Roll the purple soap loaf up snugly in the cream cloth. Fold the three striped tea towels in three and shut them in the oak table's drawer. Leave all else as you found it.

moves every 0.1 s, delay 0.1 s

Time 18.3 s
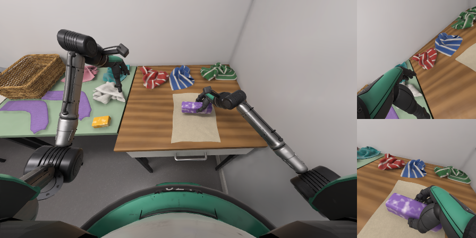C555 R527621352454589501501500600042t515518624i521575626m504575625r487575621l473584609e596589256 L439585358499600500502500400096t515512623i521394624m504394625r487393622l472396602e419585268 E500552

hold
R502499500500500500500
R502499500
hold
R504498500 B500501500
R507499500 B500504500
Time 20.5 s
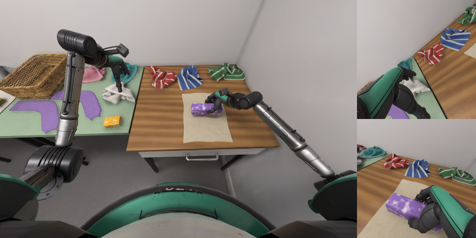C555 R540621351453588499497500600042t515518624i521575626m504575625r487575622l473583609e605583253 L439585358499600500502500400096t515512623i521394624m504394625r487393622l472396602e419585268 E500552

hold
Re497503499
Re488512495
Re480519493
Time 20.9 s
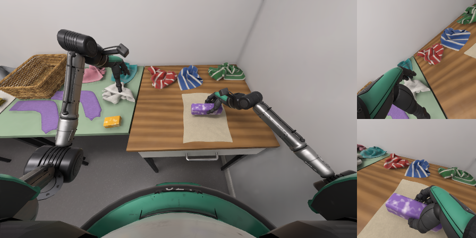C555 R540621351453588499497500600042t514518624i521575626m504575625r487575622l473583609e605584252 L439585358499600500502500400096t515512623i521394624m504394625r487393622l472396602e419585268 E500552

R500498500e475521492
Re472520493
Re476516494
hold
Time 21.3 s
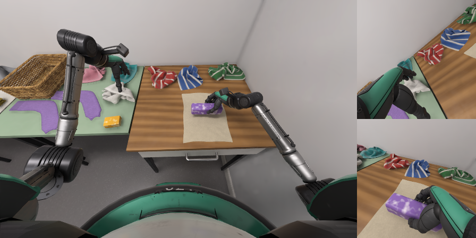C555 R540621351453588498497500600042t514518624i521575626m504575625r487575622l473583609e595591249 L439585358499600500502500400096t515512623i521394624m504394625r487393622l472396602e419585268 E500552

hold
R501498500
hold
hold
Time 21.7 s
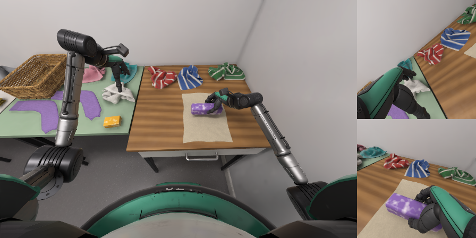C555 R540621351453588498497500600042t514518624i521575626m504575625r487575622l473583609e592593248 L439585358499600500502500400096t515512623i521394624m504394625r487393622l472396602e419585268 E500552

R499503500
R499507500
R498510499
R499510499t503530492i500480495r501496500l500499500
